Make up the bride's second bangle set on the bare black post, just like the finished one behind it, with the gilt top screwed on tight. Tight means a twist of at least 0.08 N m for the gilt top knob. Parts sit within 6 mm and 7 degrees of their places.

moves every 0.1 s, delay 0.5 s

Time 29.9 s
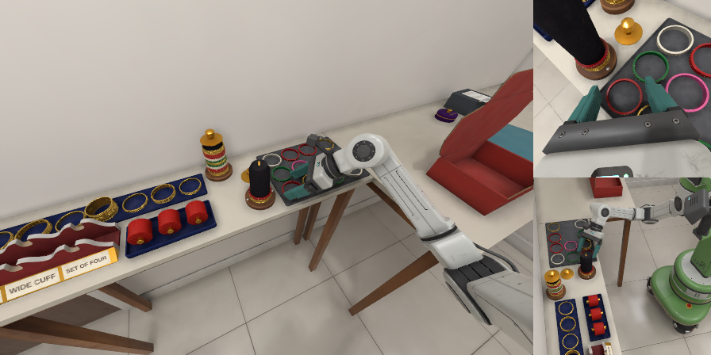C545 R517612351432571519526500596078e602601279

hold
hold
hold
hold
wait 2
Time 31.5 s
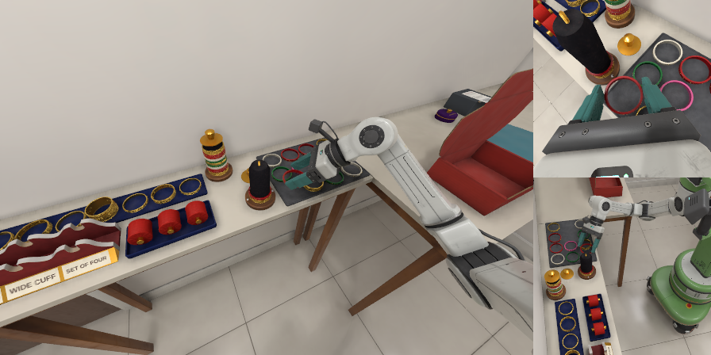C545 R517598351432571519526500596067e604595286

R457499489500487500500
R468501492501490500500
R483500495
hold
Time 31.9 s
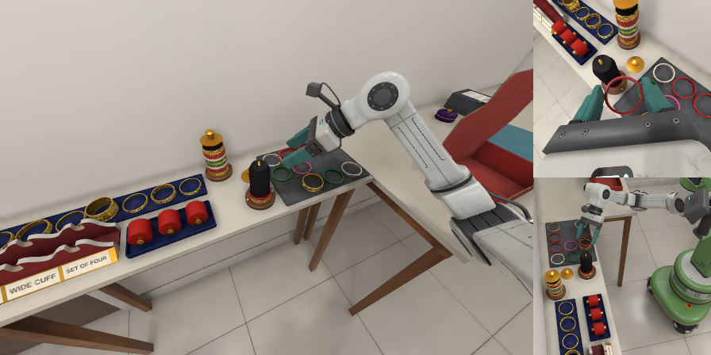C546 R511579349431571514520500598067e605584299

hold
hold
R500514500
R500529500499499500500
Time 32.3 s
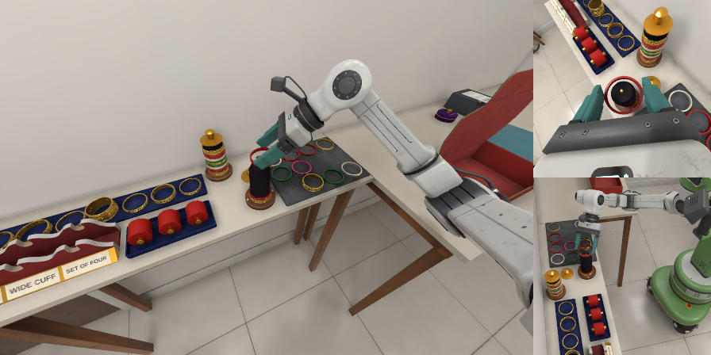C545 R493576345430571501502500600067e595579310

R500542500
R501548500500500500500e496530475
R500550500
R500544500
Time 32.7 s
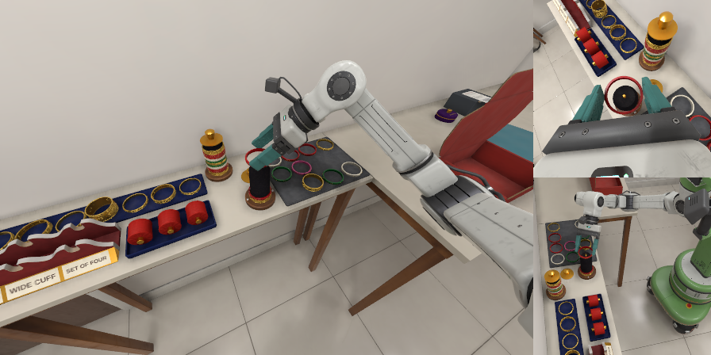C545 R492577345429571501501499600067e594579310

R501529500
R501513500500500500511
hold
R500500500
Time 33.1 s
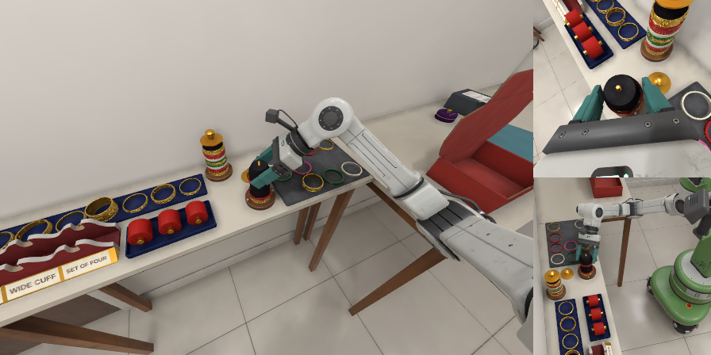C545 R492595344429570500500500600067e594589303

hold
hold
hold
hold
